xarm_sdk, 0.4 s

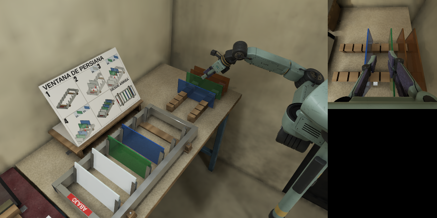R 778 -89 165, 58 18 -80, 27 -96 -2, 30. Camera 67 791 890, 58 -47 -67, -62 -78 2
arm.set_servo_cartesian([777.8, -88.7, 164.6, -178.6, -37.2, 14.7])
arm.set_gripper_position(212)

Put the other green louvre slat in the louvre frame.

arm.set_servo_cartesian([784.7, -121.7, 164.3, -180.0, -37.4, 15.5])
